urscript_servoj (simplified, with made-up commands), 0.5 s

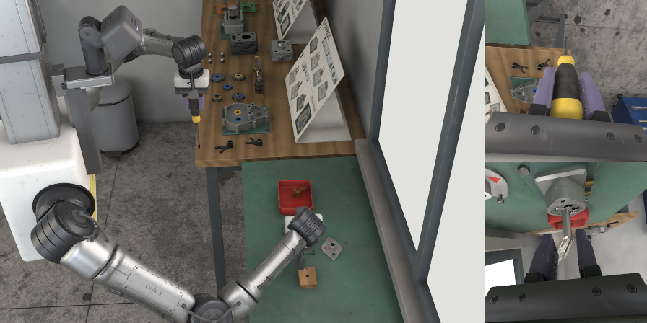R joints 44 18 -35 81 73 -76 -49, 613 -61 91, 13 73 -67, -99 16 -2, 26. L joints 91 66 -73 127 101 -103 136, 391 300 290, 0 -1 -100, -96 27 0, 29. Torso joints 360. Base. Camera 249 -1225 1280, 14 77 -62, 98 -21 -4
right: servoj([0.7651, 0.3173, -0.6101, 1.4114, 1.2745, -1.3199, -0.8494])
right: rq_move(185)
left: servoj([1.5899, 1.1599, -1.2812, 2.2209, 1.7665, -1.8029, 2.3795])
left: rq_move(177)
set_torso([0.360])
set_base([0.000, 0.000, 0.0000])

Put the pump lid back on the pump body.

right: servoj([0.7900, 0.3504, -0.6487, 1.4361, 1.2350, -1.2824, -1.1144])
right: rq_move(158)
left: servoj([1.5904, 1.1596, -1.2809, 2.2205, 1.7669, -1.8038, 2.3795])
left: rq_move(255)
set_base([0.000, 0.000, -0.0001])
